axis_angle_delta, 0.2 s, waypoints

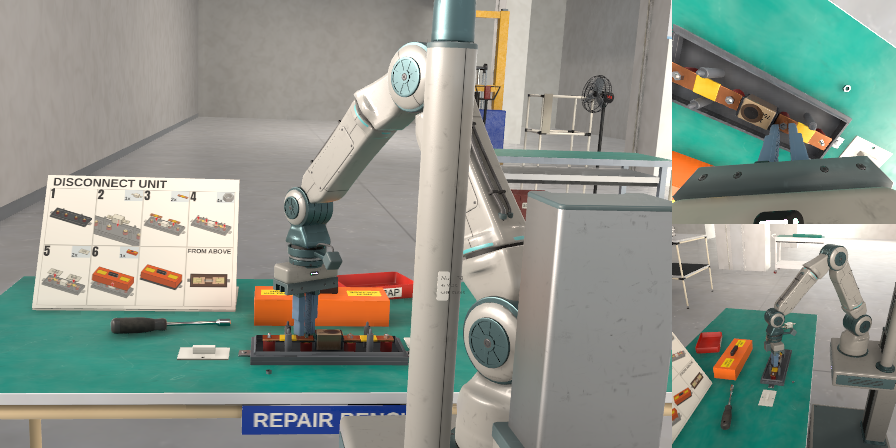R 443 254 900, 0 0 -100, -52 86 0, 13. Base. Camera -860 358 1339, 98 -12 -18, -11 -99 4

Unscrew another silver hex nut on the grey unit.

position: 0.0 -0.1 0.0; rotation: 0.00 0.00 -1.00 2.5; gripper: 0.0
base: 0.0 0.0 0.0
